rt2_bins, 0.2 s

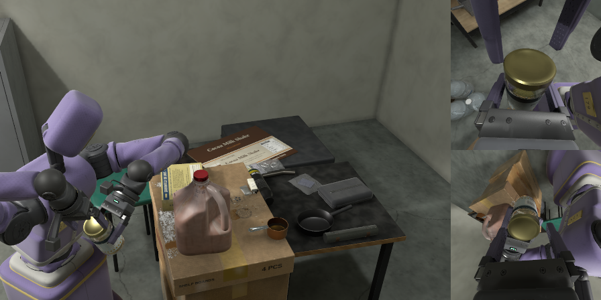R 326 -103 876, 3 41 -91, -91 -37 -19, 68. L 327 -68 822, -9 -81 -58, -100 10 2, 63. Camera 1018 -683 1622, -41 74 -53, 87 49 1

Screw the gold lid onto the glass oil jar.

0 128 120 139 128 128 128 0 127 150 141 129 127 128 56
